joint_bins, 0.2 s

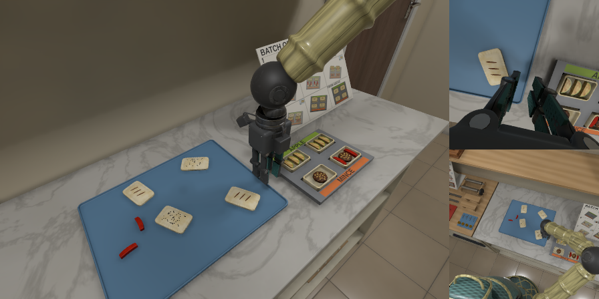R joints 137 24 31 120 -61 -45 61, 626 -132 70, 0 -1 -100, -1 -100 1, 27. Torso joints 615. Base. Camera 333 174 499, 64 -41 -65, -57 -82 -6

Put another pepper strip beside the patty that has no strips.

120 110 141 115 138 126 136 61 128 128 128 128
